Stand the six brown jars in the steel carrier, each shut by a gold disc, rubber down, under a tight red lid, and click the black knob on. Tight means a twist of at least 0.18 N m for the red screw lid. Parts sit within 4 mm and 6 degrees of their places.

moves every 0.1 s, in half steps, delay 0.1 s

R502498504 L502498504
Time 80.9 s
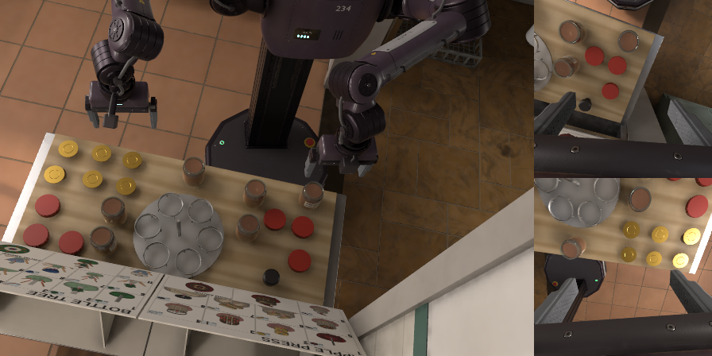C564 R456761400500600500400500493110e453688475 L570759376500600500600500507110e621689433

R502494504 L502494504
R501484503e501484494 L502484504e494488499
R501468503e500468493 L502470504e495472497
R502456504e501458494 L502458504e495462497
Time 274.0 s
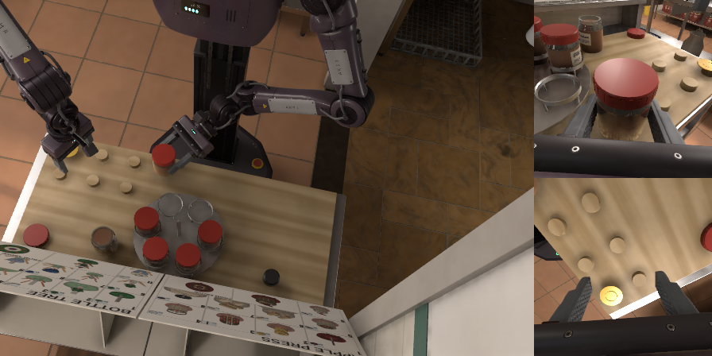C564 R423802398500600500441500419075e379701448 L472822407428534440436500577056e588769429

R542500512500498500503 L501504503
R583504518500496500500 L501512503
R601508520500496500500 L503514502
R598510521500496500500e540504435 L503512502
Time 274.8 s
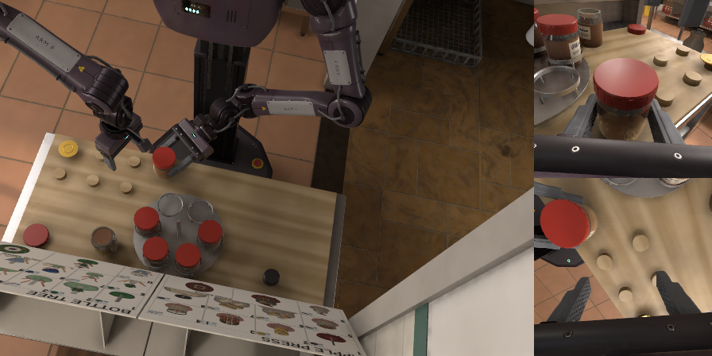C564 R452805404500600500445500416078e391703428 L472826407428534440436500577056e586770430

R591514521500496500505
R580514519498496499500
R548508511 L502498501
hold
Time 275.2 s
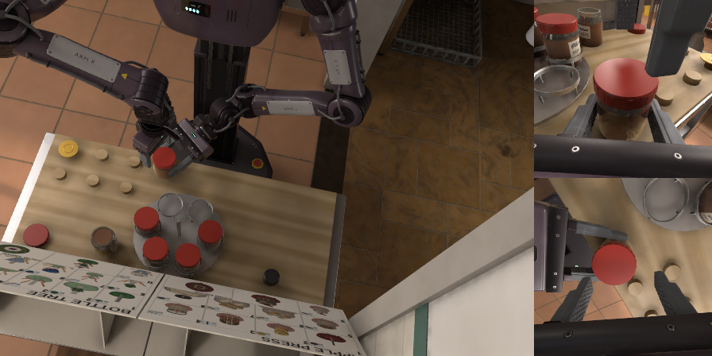C564 R471809408500600500447500415073e406708416 L472826408428534440436500577056e586770430

hold
R498500503
hold
hold
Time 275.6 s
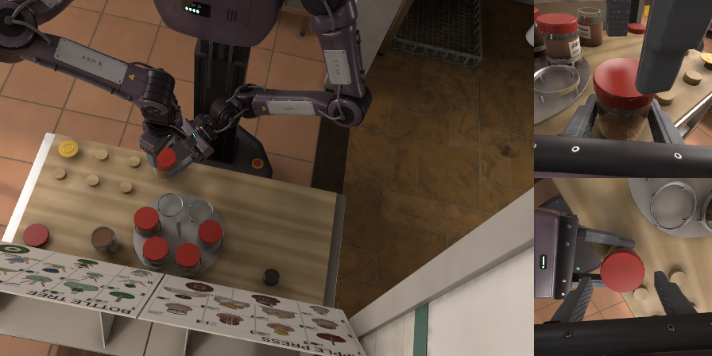C564 R473809409500600499448500415073e407708415 L472826407428534440436500577056e586770430

hold
R499520502
R499538502
R501540503e510518495
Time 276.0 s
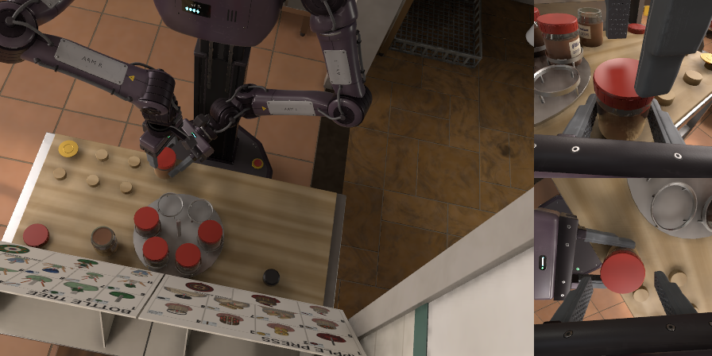C564 R473811409500600499448500415073e407709415 L472826407428534440436500577056e586770430

R502532501500498500500
R499518502
R501504503500500500500
hold
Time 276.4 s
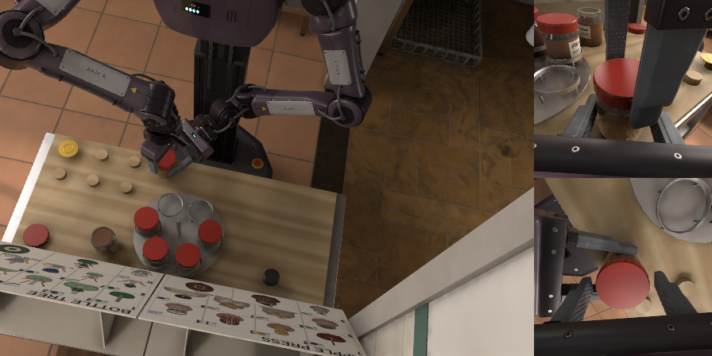C564 R473818409500600500448500414073e409713414 L472826407428534440436500577056e586770430

hold
R501498503500500500472
hold
hold
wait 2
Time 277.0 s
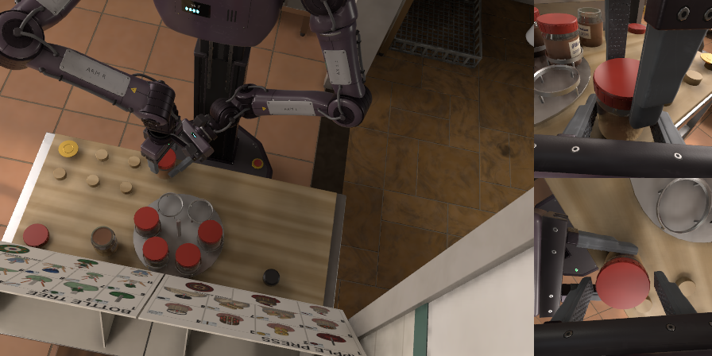C564 R473818409500600500448500414065e409713414 L472826407428534440436500577056e586770430

hold
R499498502500506500500
R499498502500534500500
R500500500500566500500 L502498501500496500500
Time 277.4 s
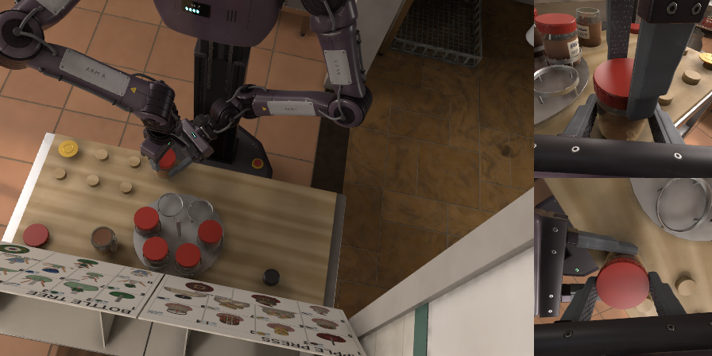C564 R473818409500600500445500416059e409713415 L472826408427534441437500578056e586770430

R502500501500582500500
R500498500500580500500e494516506
R500500500500552500500
R500500500500522500500
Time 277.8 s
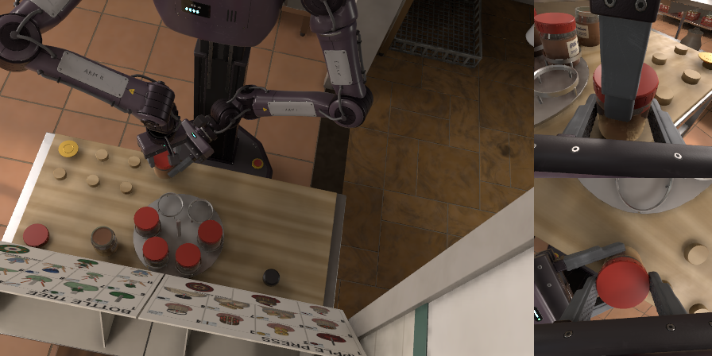C564 R473818409500600500411500455059e407717416 L472826407427535441437500578056e587769430

hold
hold
R499500502500520500500
R499500502500534500500
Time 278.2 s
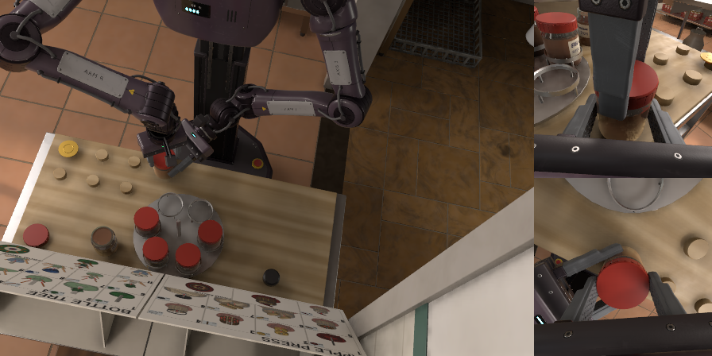C564 R473818409500600500408500460059e407717416 L472826407428535440436500577056e586770430

R499500502500526500500
hold
hold
L503498499499496502523
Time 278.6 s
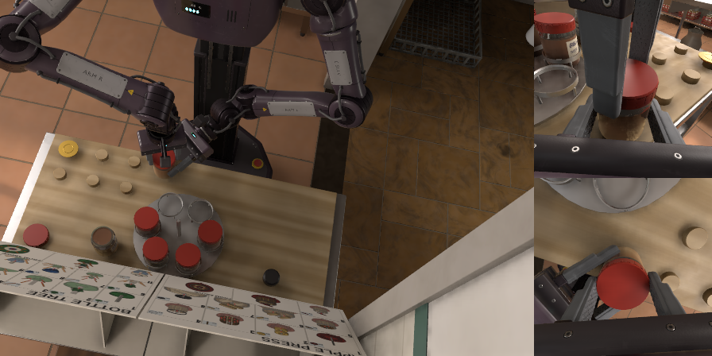C564 R473818409500600500404500473058e407718417 L472826408427535441437500578056e586770430

hold
hold
L503498502
hold
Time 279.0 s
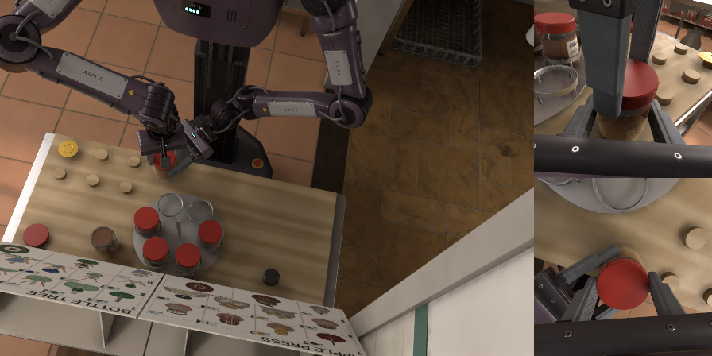C564 R473818409500600500403500474058e407718417 L472826407427534441437500578064e587769429

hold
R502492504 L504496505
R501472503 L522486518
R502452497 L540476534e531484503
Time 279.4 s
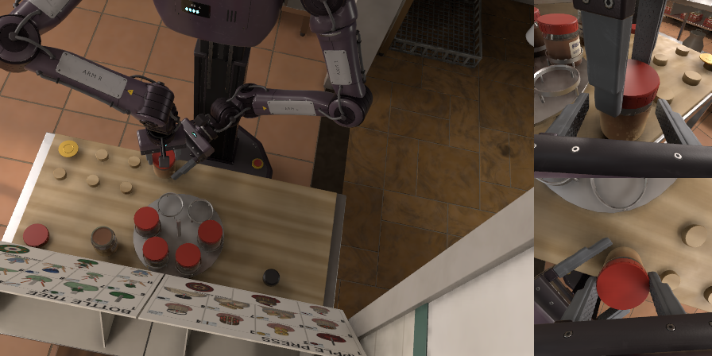C564 R473817409500600500403500475058e407719417 L473826408428534440436500577079e587770430

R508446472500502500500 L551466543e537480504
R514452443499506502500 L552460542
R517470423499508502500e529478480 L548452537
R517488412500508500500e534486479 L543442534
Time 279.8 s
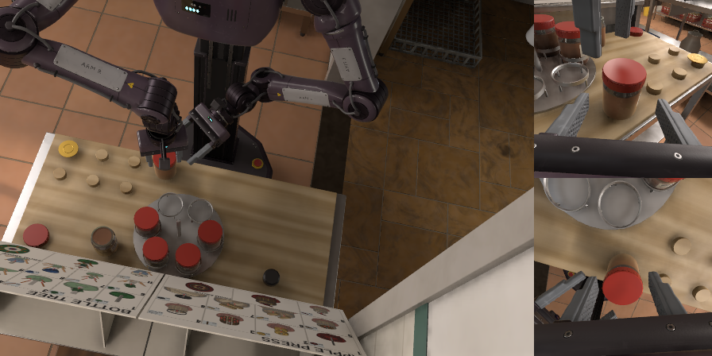C564 R475807400500600500403500478059e408713415 L483818417428534440436500577079e595766432

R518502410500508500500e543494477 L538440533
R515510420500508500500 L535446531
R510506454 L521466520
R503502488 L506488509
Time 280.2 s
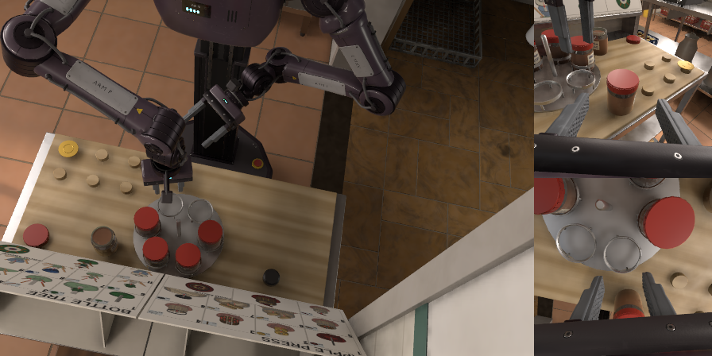C564 R479808382500600500401500483045e416711411 L492806423428534440436500577079e604760434

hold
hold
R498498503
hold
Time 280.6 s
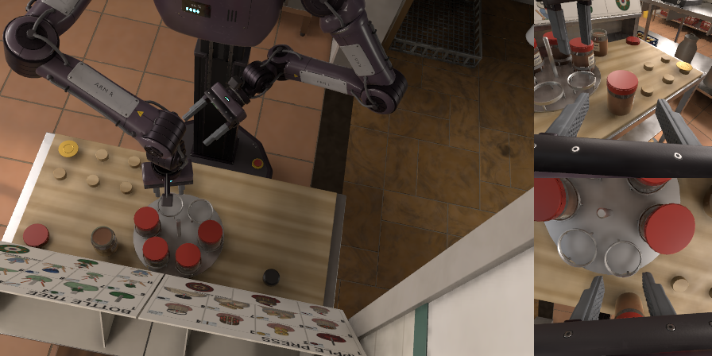C564 R479808381500600500401500483045e417712410 L492806424428534440436500577079e605760435

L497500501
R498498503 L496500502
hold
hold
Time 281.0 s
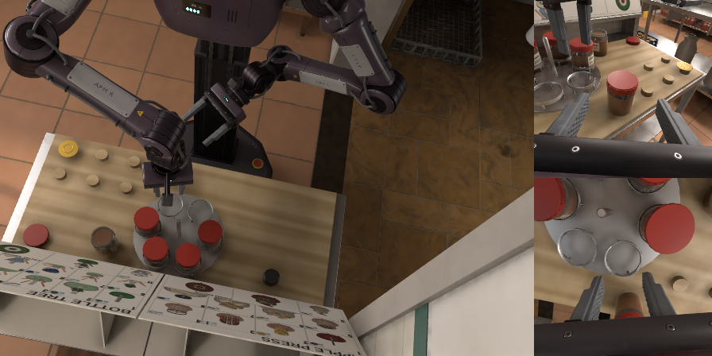C564 R479808381500600500401500483045e417712410 L492806423428534440436500577079e604760435

hold
R492498540500496500528
R486498576500494500500
R484498591500492500500
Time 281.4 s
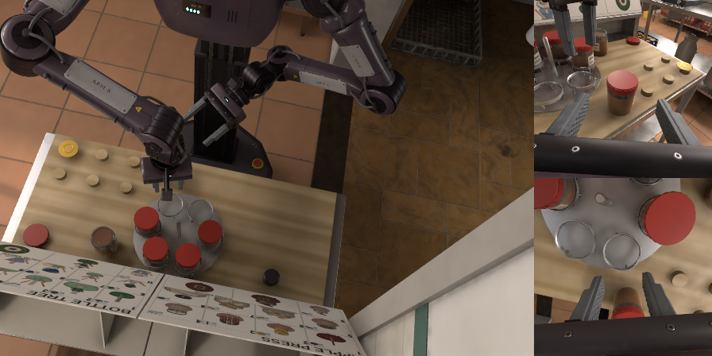C564 R478808387500600500402500481045e415712411 L492806423428534440436500577079e604760435

R484500591500492500500
R485506585500492500500e471504517
R489510575500494500500e481502512
R492508547500496500500e488506509
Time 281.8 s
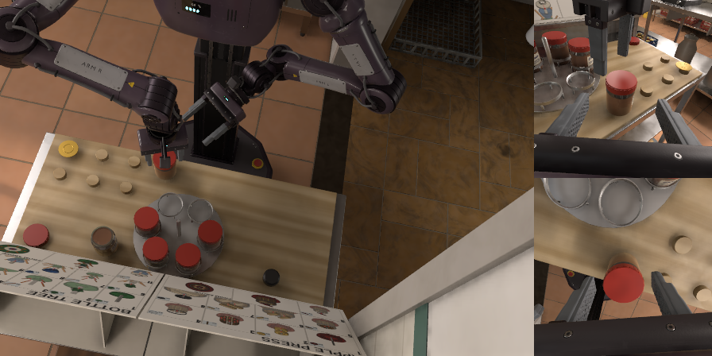C564 R474808405500600500403500476072e407713415 L491806424428534440436500577079e604760435

Re495504504
hold
hold
hold
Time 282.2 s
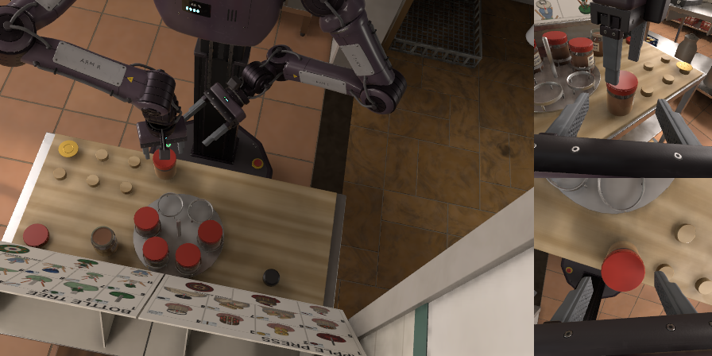C564 R474809409500600499403500475073e406713416 L491806423428534440436500577079e604760435

hold
R501518503
R499536502
R499538502
R500528500500500500500
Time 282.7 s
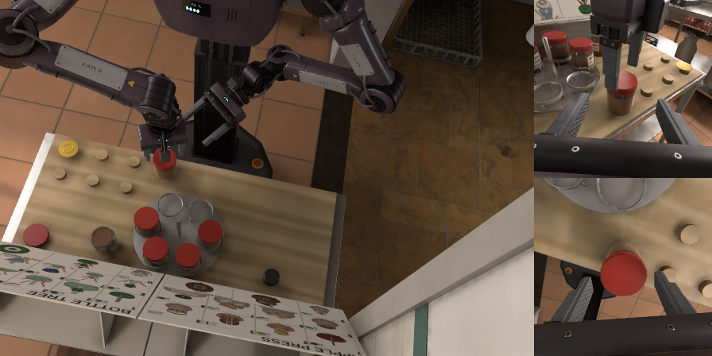C564 R474813409500600500403500475073e406716416 L491806424428534440436500577079e604760435

R499524502
R498522503
R501514503
hold
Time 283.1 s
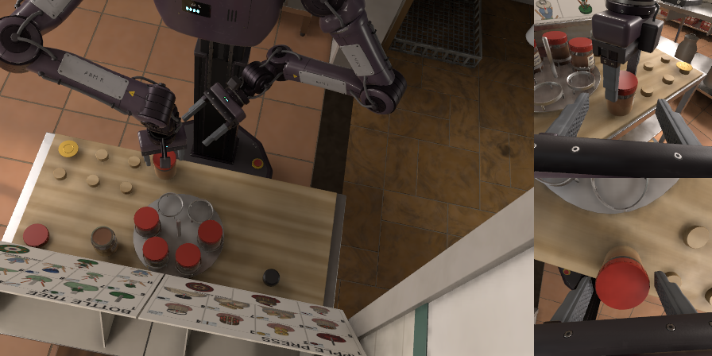C564 R473819409500600500403500475073e407719416 L491806423428534440436500577079e604760435

hold
R499498502
R499498502500500500472
hold
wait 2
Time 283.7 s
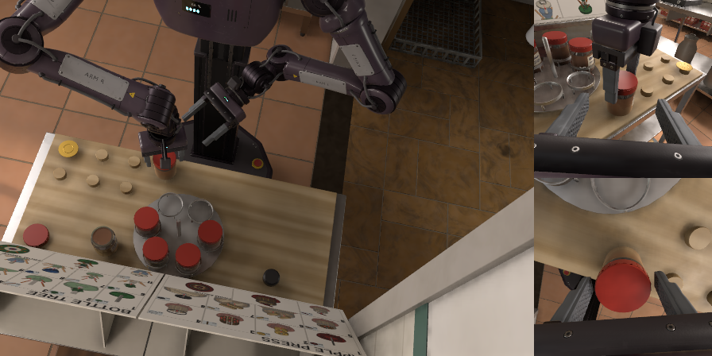C564 R474820409500600500403500475073e407720416 L491806423428534440436500577079e604760435

hold
hold
R501496503
R501484503
R499470502
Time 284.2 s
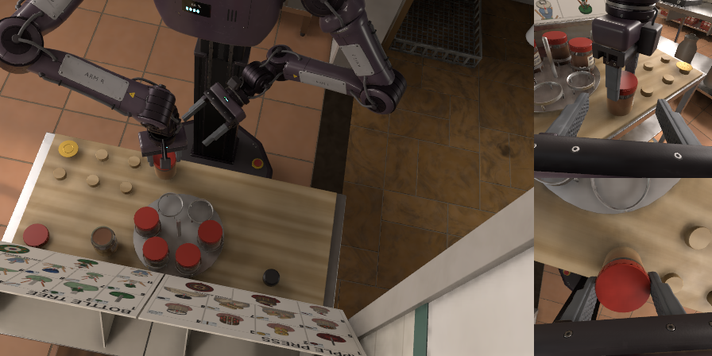C564 R474820409500600500403500475058e407720416 L491806423428534440436500577079e604760435

R499456502
R499450502e497468498
R501466503
hold
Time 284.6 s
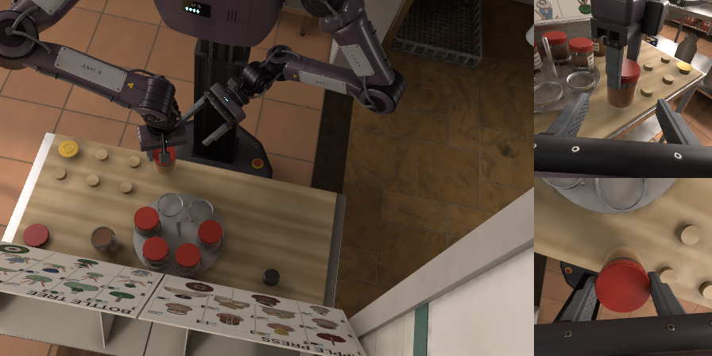C564 R474812409500600500403500475058e406715416 L491806423428534440436500577079e604760435

hold
hold
hold
hold
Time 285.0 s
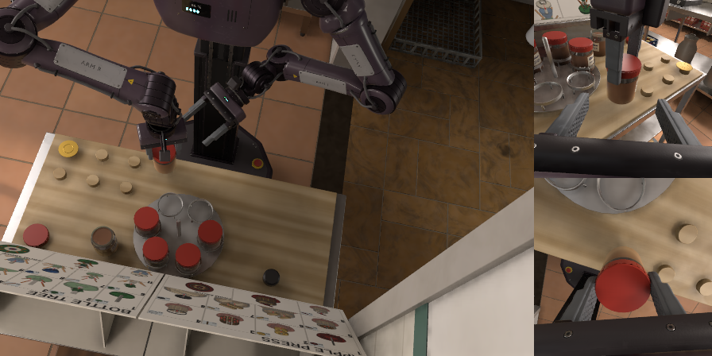C564 R474810409500600500403500475058e406714416 L491806423428534440436500577079e604760435

R506494475500502500500
R511492448500504500500
R511490436500506500500
R511492436500506500500
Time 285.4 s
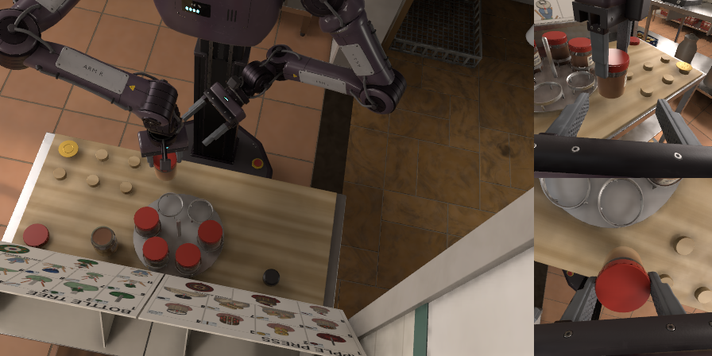C564 R475810401500600500403500477058e408714415 L491806424428534440436500577079e604760435

R510492438498506499500
R511494441498506499500
R511498444500506500500e531494484
R510504450500506500500e534496483
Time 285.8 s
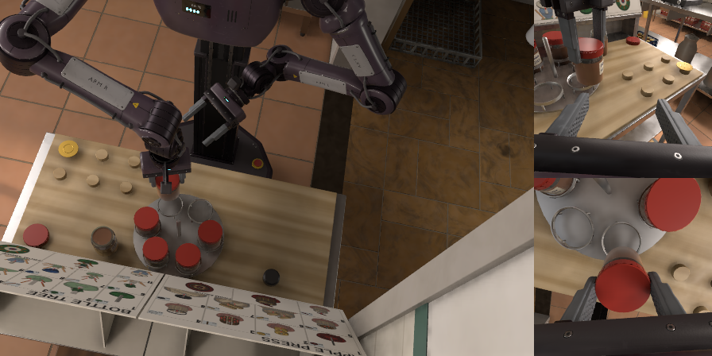C564 R478809387500600500402500481058e413713412 L491806423428534440436500577079e604760435

R506502468
hold
hold
hold
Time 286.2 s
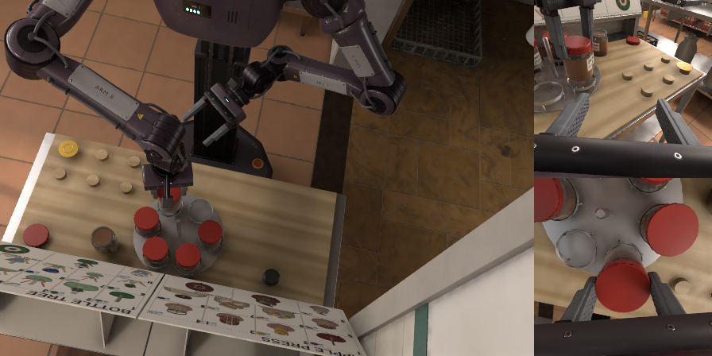C564 R479810381500600500401500483058e417713410 L492806423428534440436500577079e604760435

hold
hold
R499506502
R501516503
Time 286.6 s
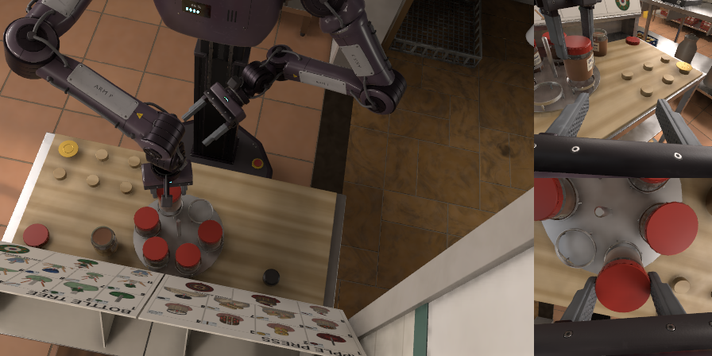C564 R479810381500600500401500483058e417713410 L491806424428534440436500577079e604760435

R500518504
R498518503
R499520502
R501522503
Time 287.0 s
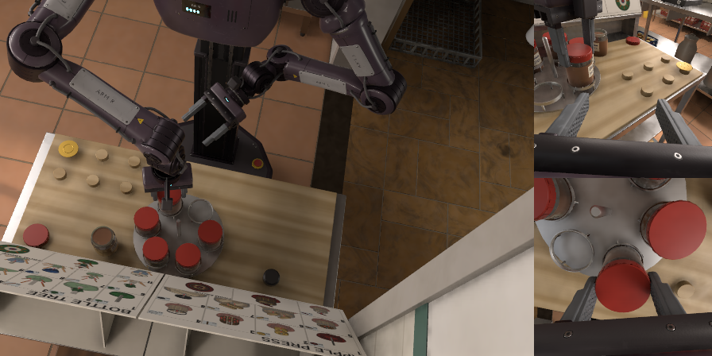C564 R479814381500600500401500483058e418715410 L491806423428534440436500577079e604760435

R501520503
R499516502
hold
hold
